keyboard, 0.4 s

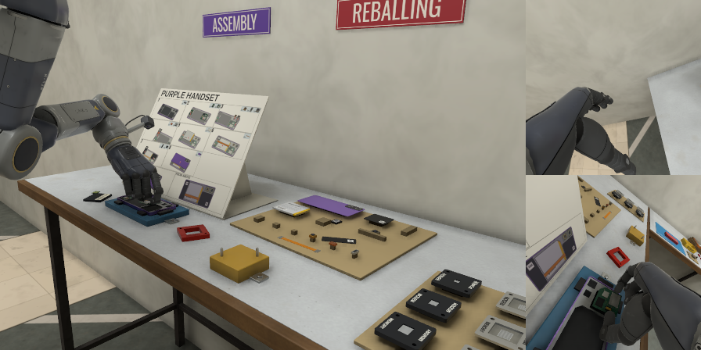R -253 304 893, 12 99 1, 72 -8 -69, 21, tips 17 22 107, 17 70 108, 6 45 63, -10 43 56, -22 41 51. L -610 -110 1266, 0 100 0, -40 0 -92, 96, tips 15 12 123, 21 -106 124, 4 -106 125, -13 -107 122, -28 -104 102. Base. Camera 335, 0 25 97, 100 -1 0

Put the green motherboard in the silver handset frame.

R> d1 f11 s2 i1 l1 x15
